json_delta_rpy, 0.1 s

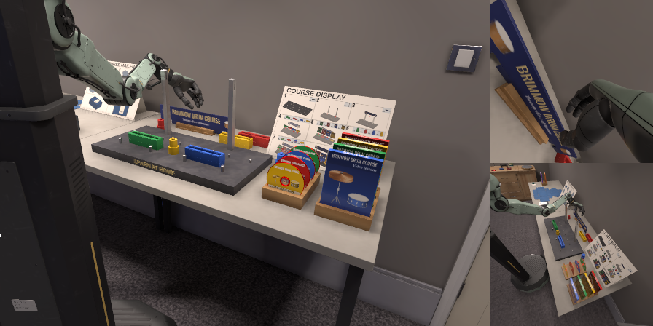R 804 -233 121, -32 -58 -75, 87 -49 1, 41, tips 19 26 149, 31 86 150, 8 86 149, -14 48 79. Base. Camera -652 -425 485, 91 -4 -41, -2 -100 4

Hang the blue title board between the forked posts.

{"arm": {"position": {"x": -0.1, "y": -0.4, "z": -1.1}, "grip": 0.28, "index": {"index_x": 0.0, "index_y": -1.3, "index_z": 0.0}}}
